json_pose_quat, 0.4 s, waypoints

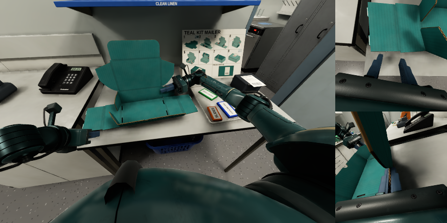R 587 -139 68, 1 98 -20, 100 -3 -5, 3. L 422 197 40, 58 -19 -79, -31 -95 0, 40. Base. Head -17 46. Camera 106 -23 415, 66 -20 -72, -29 -96 0
{"right": {"position": [0.587, -0.139, 0.068], "rotation": [0.457, -0.567, -0.528, -0.438], "gripper": 0.003}, "left": {"position": [0.422, 0.197, 0.040], "rotation": [0.048, 0.935, -0.149, 0.318], "gripper": 0.040}, "base": [0.000, 0.000, 0.000], "head": [-0.291, 0.804]}

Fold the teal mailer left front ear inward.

{"right": {"position": [0.590, -0.142, 0.085], "rotation": [0.490, -0.563, -0.500, -0.439]}, "left": {"position": [0.415, 0.221, 0.023], "rotation": [0.124, 0.865, -0.261, 0.411]}, "head": [-0.289, 0.802]}
